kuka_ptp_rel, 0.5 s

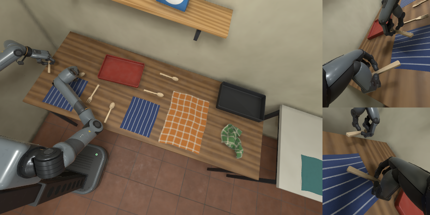R joints 40 16 -46 88 25 -68 27, 620 42 63, 0 0 -100, 86 51 0, 0, tips 17 33 107, 25 54 109, 6 44 65, -13 41 58. L joints 42 51 -36 81 83 -61 -32, 662 241 80, 1 -1 -100, -59 80 -1, 0, tips 17 -32 107, 25 -54 109, 6 -44 65, -13 -42 58. Torso joints 706. Base. Camera 168 -585 1146, 35 -2 -94, 24 -96 11

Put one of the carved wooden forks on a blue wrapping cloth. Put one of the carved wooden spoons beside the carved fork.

R: PTP_REL {A1 -0.41, A2 -4.02, A3 -4.44, A4 -0.39, A5 -12.97, A6 -7.53, A7 22.34}
L: PTP_REL {A1 -3.62, A2 3.34, A3 0.79, A4 5.49, A5 -4.55, A6 3.07, A7 10.14}
L: GRIP(0.0)
